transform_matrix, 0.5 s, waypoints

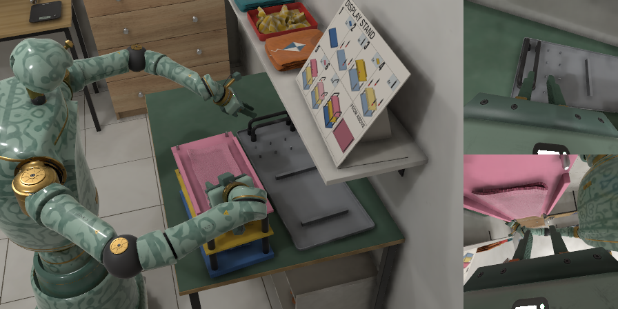R 524 -252 316, -24 85 -46, -96 -28 -1, 35. L 719 233 148, 72 6 -69, 7 -100 -1, 27. Base. Camera 448 -1158 1237, 10 73 -67, 98 -19 -7
right matrix: 0.135 -0.960 -0.245 0.524 -0.438 -0.279 0.854 -0.252 -0.889 -0.008 -0.459 0.316; gripper: 0.035
left matrix: 0.688 0.075 0.722 0.719 0.046 -0.997 0.059 0.233 0.724 -0.007 -0.690 0.148; gripper: 0.027
base: 0.000 0.000 0.000

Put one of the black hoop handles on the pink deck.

right matrix: 0.123 -0.958 -0.261 0.525 -0.410 -0.288 0.866 -0.252 -0.904 0.000 -0.427 0.317
left matrix: 0.663 0.126 0.738 0.741 0.081 -0.992 0.097 0.244 0.744 -0.005 -0.668 0.123; gripper: 0.024
